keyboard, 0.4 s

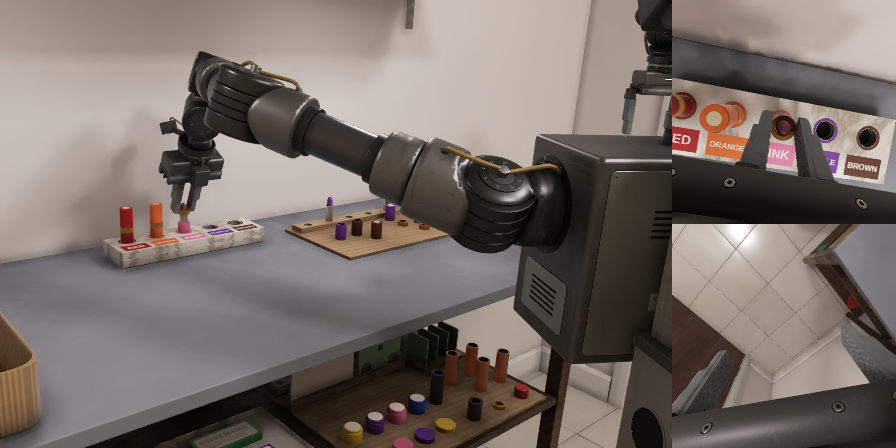R 689 197 1474, 0 100 0, -98 0 -17, 110. L -286 373 1326, -25 91 32, 79 0 62, 23. Base. Camera 460, 1 29 96, 100 -5 0

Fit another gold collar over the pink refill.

L> d1 f2 k2 l2 x23
